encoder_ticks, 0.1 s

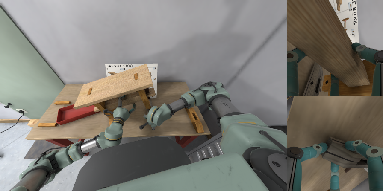R joints 69 34 -110 127 67 -101 142, 408 -144 40, 37 -5 -93, 92 -12 37, 42, tips 0 -26 145, 27 14 146, -27 14 146. L joints 33 27 -76 122 -15 -78 -68, 511 9 173, 93 -32 -15, 22 21 95, 71, tips 0 44 147, 36 -22 147, -37 -22 147. Torso joints 436. Base. Camera 105 -17 669, 65 -14 -75, -22 -98 0
2838,2440,802,3493,2811,894,3663,42,0,-26,145,27,14,146,-27,14,146,2425,2359,1182,3431,1881,1162,1278,71,0,44,147,36,-22,147,-37,-22,147,436,0,0,2048

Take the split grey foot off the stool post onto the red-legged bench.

2861,2499,791,3544,2806,901,3650,27,0,-17,142,2,8,136,-2,6,136,2427,2360,1186,3440,1894,1157,1273,56,0,10,135,20,6,138,-32,7,140,436,0,0,2048
